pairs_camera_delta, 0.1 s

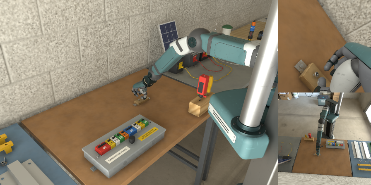R 6 33 1451, 8 80 60, -76 -34 56, 9, tips 17 30 106, 18 65 108, 6 43 74. Base. Camera 1588, 2 -86 -50

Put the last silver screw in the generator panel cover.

position x=-1 y=+3 z=+1 rotation rx=+0.1 ry=+0.0 rz=+0.0 grip=-1 thumb thumb_x=+0 thumb_y=+0 thumb_z=+0 index index_x=-1 index_y=-1 index_z=+0 middle middle_x=+0 middle_y=+0 middle_z=+0 | base forward=+0 left=+0 turn_left=+0.0
